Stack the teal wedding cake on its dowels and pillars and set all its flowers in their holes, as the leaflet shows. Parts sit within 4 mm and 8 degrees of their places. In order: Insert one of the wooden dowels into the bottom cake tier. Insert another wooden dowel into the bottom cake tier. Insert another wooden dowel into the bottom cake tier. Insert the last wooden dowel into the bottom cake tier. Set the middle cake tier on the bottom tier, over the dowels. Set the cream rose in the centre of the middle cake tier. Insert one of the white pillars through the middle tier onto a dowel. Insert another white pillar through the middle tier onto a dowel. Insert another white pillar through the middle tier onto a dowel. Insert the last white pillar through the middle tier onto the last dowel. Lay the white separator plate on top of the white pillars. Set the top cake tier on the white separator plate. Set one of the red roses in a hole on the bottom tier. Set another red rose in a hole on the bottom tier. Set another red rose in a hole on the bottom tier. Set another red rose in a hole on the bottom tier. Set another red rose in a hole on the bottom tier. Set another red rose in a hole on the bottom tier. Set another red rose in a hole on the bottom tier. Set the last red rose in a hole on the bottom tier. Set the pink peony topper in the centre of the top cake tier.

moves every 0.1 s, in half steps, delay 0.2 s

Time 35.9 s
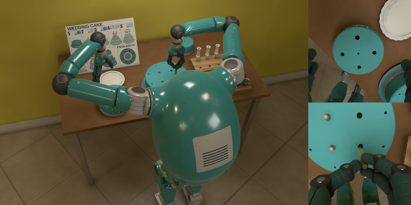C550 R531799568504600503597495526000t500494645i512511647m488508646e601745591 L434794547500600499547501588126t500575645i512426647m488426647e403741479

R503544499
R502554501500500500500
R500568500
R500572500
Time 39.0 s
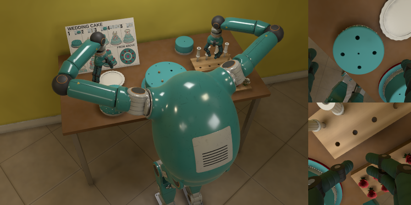C550 R591810606503600501596498471019t500481645i512517647m488518647e652740564 L434793547500600500547500588126t500575645i512426647m488426647e403742479

R588526554499522502500
R564522537500518500500
R539518523502510501500
R518510510503504499500
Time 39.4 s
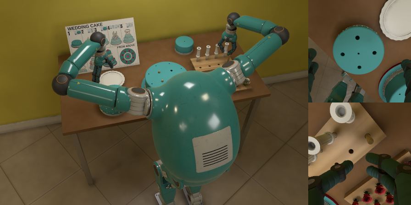C550 R613814619500600500589500454019t500481645i512517647m488518647e655740559 L434793547500600500547500588126t500575645i512426647m488426647e403742479

hold
hold
R497498501500500500500
hold
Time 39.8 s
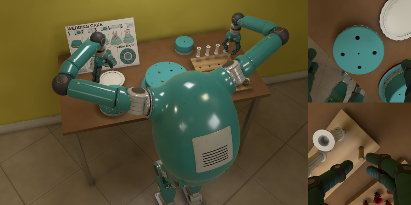C550 R618817622500600500587500450019t500481645i512517647m488518647e655740559 L434793547500600500547500588126t500575645i512426647m488426647e403742479

R500508500e501512498 Le499514502
R501522498
R501530498t500505500i500494500m500495500
R499528502
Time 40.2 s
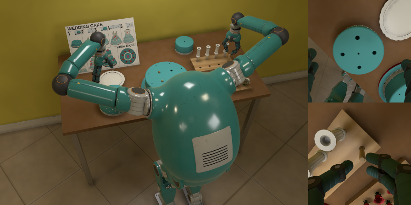C550 R618817622500600500586500450019t500481645i512517647m488518647e655741559 L434793547500600500547500588126t500575645i512426647m488426647e403743480

R500530500i500494500m500495500
R500514500t500505500i500494500m500495500
Rt500505500i500494500m500495500
Ri500494500m500495500
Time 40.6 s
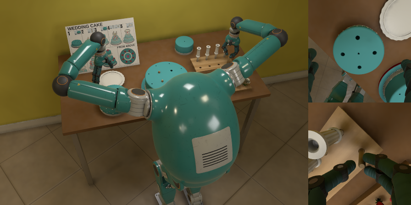C550 R618824622500600500587500450010t500486645i512512647m488514647e655743560 L434793547500600500547500588126t500575645i512426647m488426647e403743480

R500500500t500505500i500495499m500494500
Rt500501499i500498499m500498499
Rt500503498i500497498m500498498
hold
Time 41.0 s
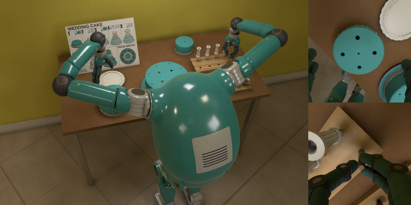C550 R618824622500600500587500450002t500490646i512507647m488509647e655743560 L434793547500600500547500588126t500575645i512426647m488426647e403743480

Rt500505499i500497499m500497499
R500492500t500504499
R500476500
R494456498500498500500
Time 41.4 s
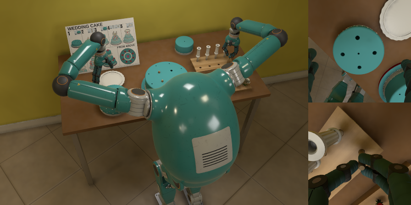C550 R618824622500600500587500450000t500490645i512506646m488509646e655744560 L434793547500600500547501588126t500575645i512426647m488426647e403743480

R485436495500496500500
R459432485500488500500
R423438471499476502500
R399448461497468501500
